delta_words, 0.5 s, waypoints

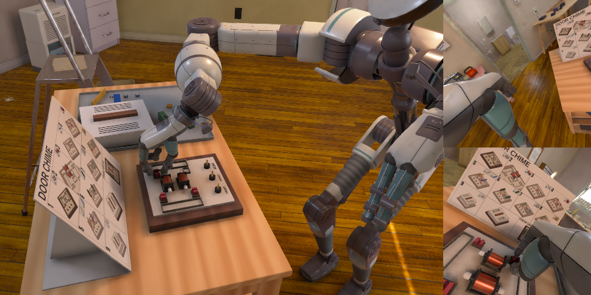R -156 675 847, -8 100 -2, -97 -8 -23, 9, tips 21 38 153, 24 78 155, 9 56 89. L 325 437 494, 0 100 0, 72 0 70, 119, tips 22 14 152, 30 -130 154, 6 -130 154. Base. Camera 732, 3 57 82, 100 -5 0

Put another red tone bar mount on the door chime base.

R left 1 up 16 away 1 tipaway 1 ccw 2 tipright 1 close 1t500500500i500500500m500499503 B500500500
